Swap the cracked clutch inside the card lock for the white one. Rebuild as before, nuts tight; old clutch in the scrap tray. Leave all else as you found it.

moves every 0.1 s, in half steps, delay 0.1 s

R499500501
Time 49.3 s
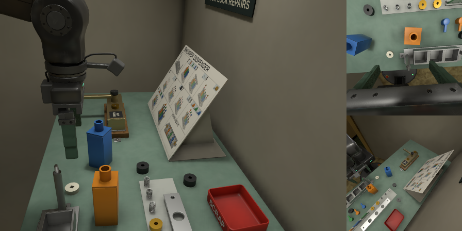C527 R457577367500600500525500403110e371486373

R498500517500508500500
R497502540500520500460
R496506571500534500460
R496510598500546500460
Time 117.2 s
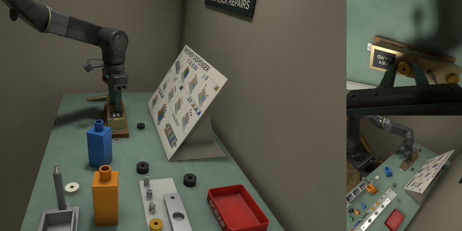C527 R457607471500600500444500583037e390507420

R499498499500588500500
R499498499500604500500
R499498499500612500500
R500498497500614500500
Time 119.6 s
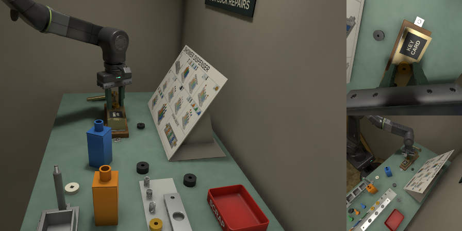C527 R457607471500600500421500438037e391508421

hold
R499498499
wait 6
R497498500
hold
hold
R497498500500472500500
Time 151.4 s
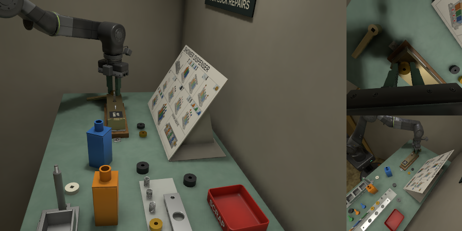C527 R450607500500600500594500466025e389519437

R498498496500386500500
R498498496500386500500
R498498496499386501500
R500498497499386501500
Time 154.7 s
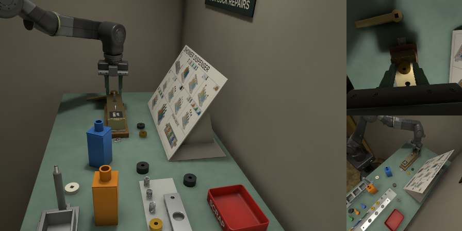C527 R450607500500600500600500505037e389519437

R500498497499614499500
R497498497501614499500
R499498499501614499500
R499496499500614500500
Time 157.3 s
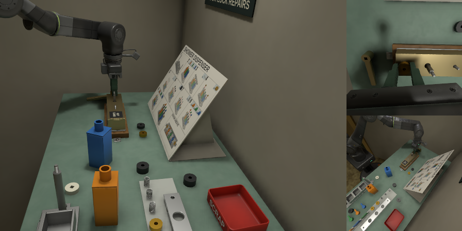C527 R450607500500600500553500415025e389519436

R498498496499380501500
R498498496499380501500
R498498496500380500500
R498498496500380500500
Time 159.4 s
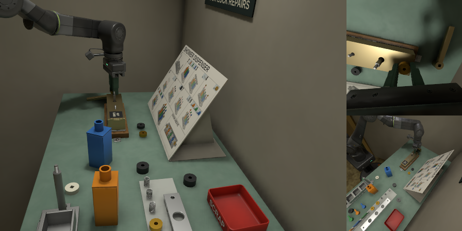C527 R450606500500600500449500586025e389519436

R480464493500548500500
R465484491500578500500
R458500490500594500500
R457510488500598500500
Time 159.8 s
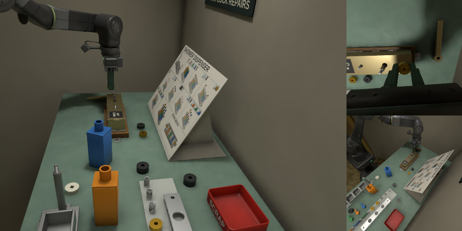C527 R446601499500600500480500598025e386515434

R460520488500600500500
R460524488500600500500
R460530488500598500500
R460534488500598500500
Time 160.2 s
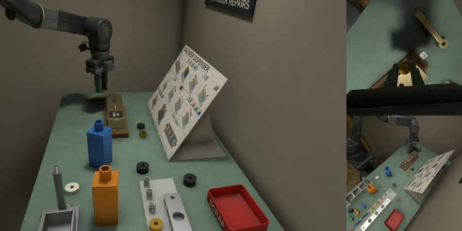C527 R436605497500600500558500582025e380510432

R460546488499596501500
R462554488499588501500
R475558492500558500500
R488554495500526500500
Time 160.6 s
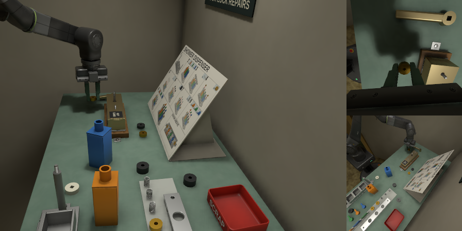C527 R429614495499600500594501535025e378510433

R497546497500508500500
R499532499
R499516499
hold
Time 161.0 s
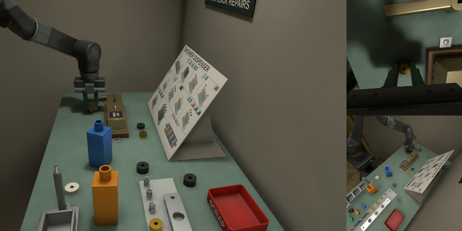C527 R428625495499600500597501523025e380513436

hold
R498498496500500500516
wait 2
R499498499
hold
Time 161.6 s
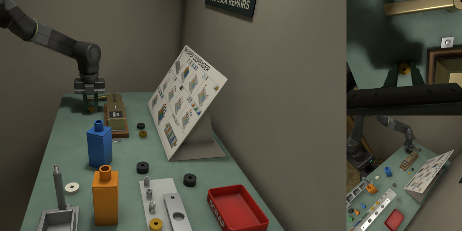C527 R428625495500600500597500523041e380513436

hold
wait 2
R499474499
R499446499
R500414497
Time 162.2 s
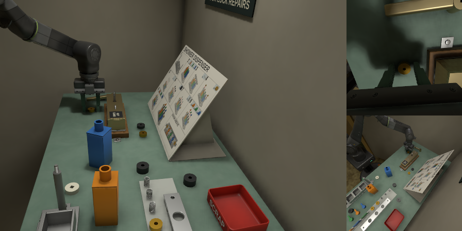C527 R428624495499600500597501523041e379513436

R505396494500500500530
R522392485
R544404469
R572432452
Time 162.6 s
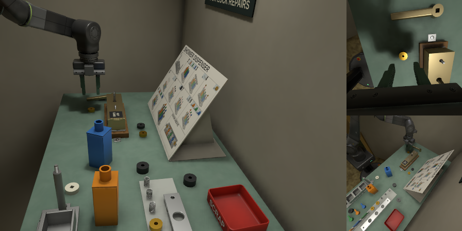C527 R430604494500600500597500524044e377506428

R592462442
R598494438
R589516442
R555540463
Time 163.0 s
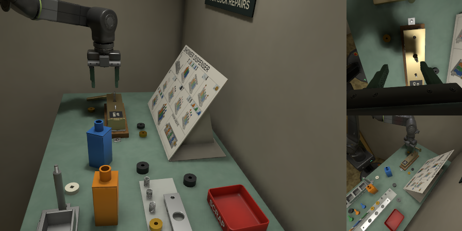C527 R448594483499600500597501523071e384506423

R519550485
R500536497
hold
hold
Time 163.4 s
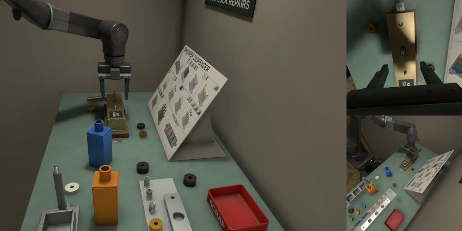C527 R455603478499600500597501523071e389509424

R498498496
R500502497
R500518497
R499536499
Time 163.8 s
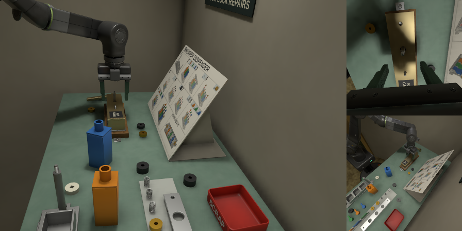C527 R455604478500600500597500523071e390509424

R497542497
R497540497
R499530499
R499522499501500499460
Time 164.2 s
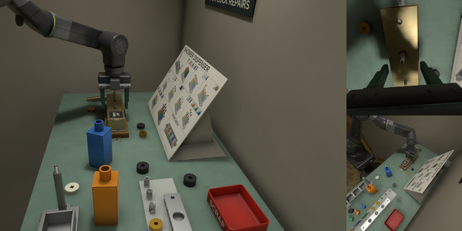C527 R455613478500600500597501523071e391511426

R500510497501500499460
R498502496500500500460
hold
R499498499500500500460
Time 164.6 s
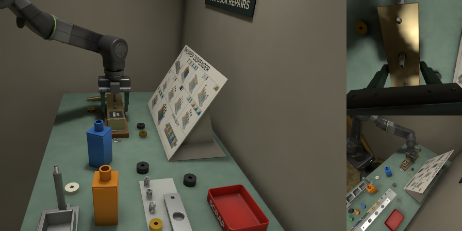C527 R455615478500600500597500523059e392512426

R499498499500500500490
R499498499500500500490
R499498499500500500490
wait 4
R499476499
R499452499
R500432497
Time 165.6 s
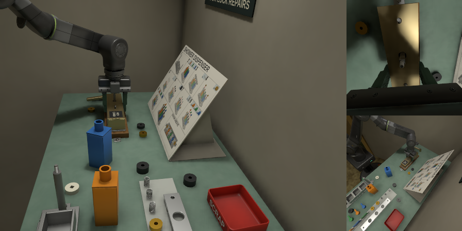C527 R455614478500600500597500523058e392512426

R500428497
R500426497
R497426497
R493424496
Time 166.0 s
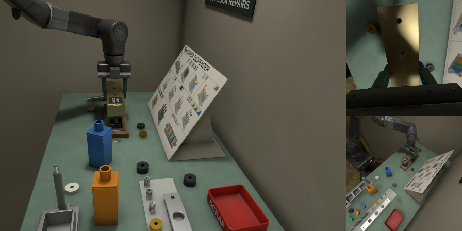C527 R455600478500600500597500523058e389508423

R483432493
R452462482
R420500466
R406528449
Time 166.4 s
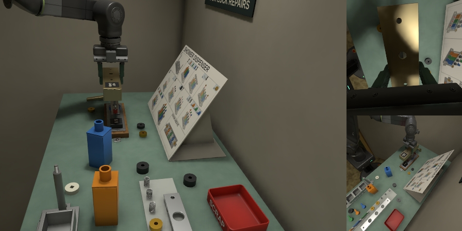C527 R448588476500600500597500523058e380500416

R410542436
R425552422
R440558414
R458560406
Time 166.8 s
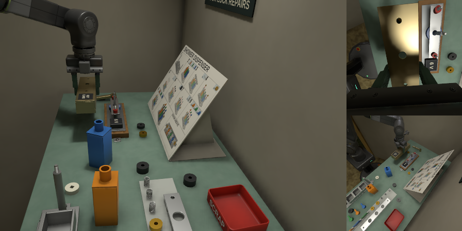C527 R432596464500600500597500524058e373494408

R473560404
R488556409
R498552418
R505544432
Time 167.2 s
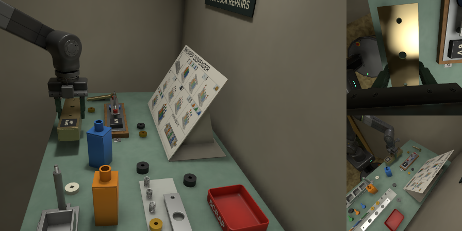C527 R426610444500600500597500523058e371491401

R504538447
R504532469
R502526486
R500514494
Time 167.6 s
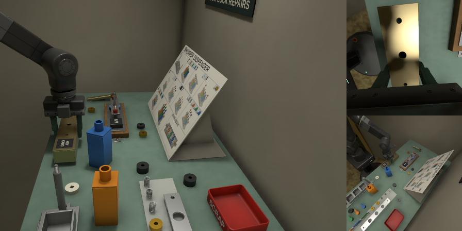C527 R427619433500600500597500523058e374492401

hold
hold
hold
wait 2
R497498500
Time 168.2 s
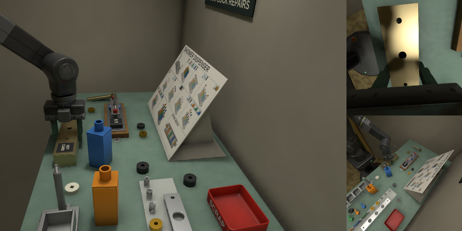C527 R427621433500600500597500523058e375493402

hold
hold
R500498500
hold
hold
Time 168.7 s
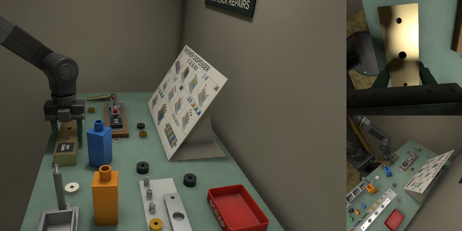C527 R427621433500600500597500523058e376493402

R500500497500500500513
hold
hold
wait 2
R499498499
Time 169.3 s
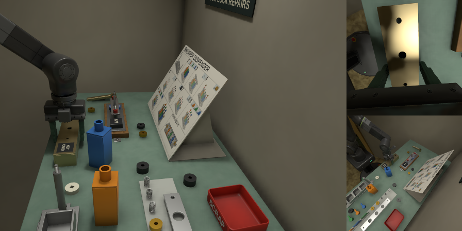C527 R427621433500600500597500523071e376493402

hold
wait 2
R499476499
R500448500
R503426505
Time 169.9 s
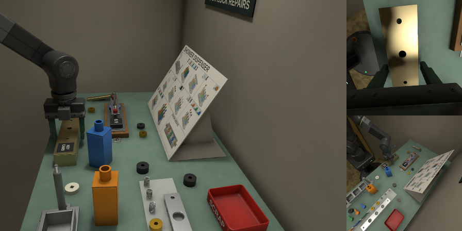C527 R428616433500600500597500523071e373491399

R512422516500500500460
R534436543500500500460
R557456572500500500460
R570478589
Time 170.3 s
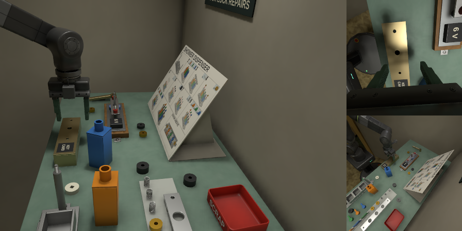C527 R432604439500600500597500523071e370490396

R576490595500500500461
R578496596
R573498592
R560496577
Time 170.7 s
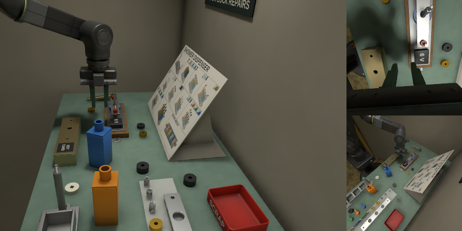C527 R449601460499600499597501523029e382498410

R544492558
R525492533
hold
hold
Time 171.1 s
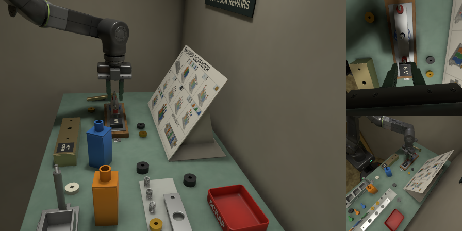C527 R457601471499600499597501523029e389506419

hold
hold
hold
R500516497
R500536497
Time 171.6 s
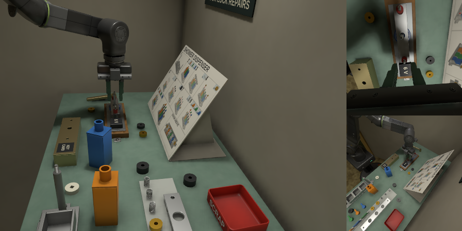C527 R457601471500600500597500523029e389506419

R499544499
R497540497
R497530497
R498522496501500499471
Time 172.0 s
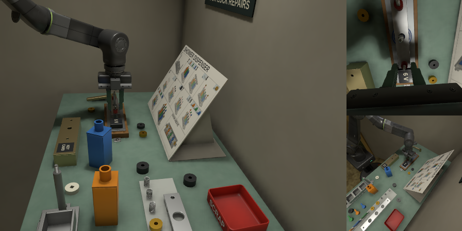C527 R457610471500600500597500523029e391508421

R498510496
R499502499
hold
hold
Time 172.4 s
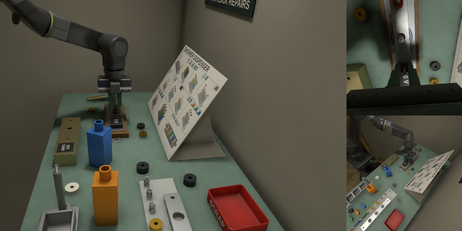C527 R457612471500600500597500523015e392509422

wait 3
R499478499
R499456499
R499440499
R496442496500504500500
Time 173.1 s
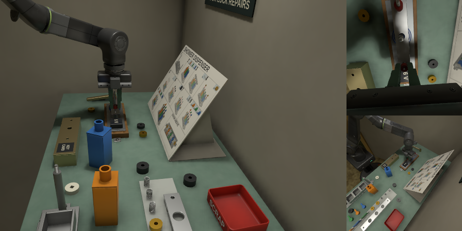C527 R457605471500600500597500523015e390507420

R475464489500528500500
R454494480500554500500
R438532474500572500500
R432560471500580500500
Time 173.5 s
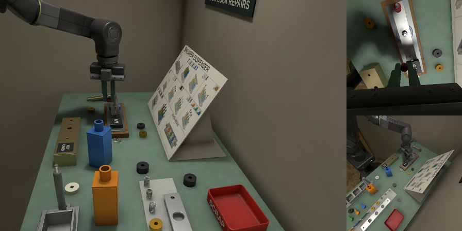C527 R450602469501600500600499497015e386503417

R438572477500574500500
R451568480500558500500
R471562488501534501500
R487556494501516501500
